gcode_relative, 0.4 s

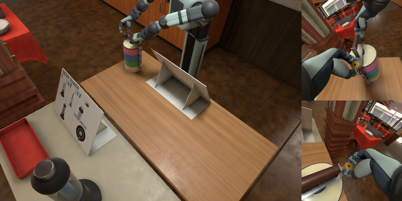R 522 -10 251, 26 27 -92, 73 -68 1, 18, tips 13 23 104, 20 54 105, 5 53 105, -8 36 47. L 483 137 251, -23 -32 -92, -79 62 -2, 17, tips 13 -24 104, 21 -53 106, 6 -53 105, -8 -35 47. Base. Camera 929 1106 979, -31 -55 -77, -89 46 2

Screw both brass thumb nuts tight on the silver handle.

T1 G91 G1 X-0.1 Y0.8 Z0.0 A0.2 B0.4 C-0.7 S22.1
T1 M100 (thumb) -0.3 -6.6 1.2
T1 M100 (index) 0.7 4.3 0.7
T1 M100 (middle) 0.0 3.2 0.7
T2 G91 G1 X-0.2 Y-0.6 Z0.3 A-0.1 B0.0 C-0.5 S20.5
T2 M100 (thumb) -0.7 6.8 1.3
T2 M100 (index) 0.8 -6.0 1.3
T2 M100 (middle) 0.0 -3.8 0.8
